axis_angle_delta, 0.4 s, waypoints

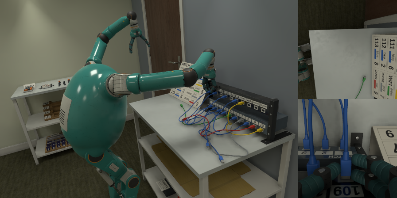R 618 -322 961, 9 6 -99, 11 99 7, 12, tips 0 -17 144, 12 13 146, -12 11 146. L 457 206 1234, 17 5 -98, 95 -27 15, 126, tips 0 75 145, 12 -74 147, -12 -74 147. Base. Camera -367 -1172 1413, 49 80 -35, 82 -56 -11

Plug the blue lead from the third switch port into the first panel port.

right position: -0.5 0.2 0.0; rotation: 0.68 -0.02 -0.74 0.1; gripper: 0.9; thumb: 0.0 0.3 -0.1; index: 0.0 -0.1 0.0; middle: 0.0 -0.1 0.0
left position: 0.0 0.0 0.0
base: 0.0 0.0 0.0
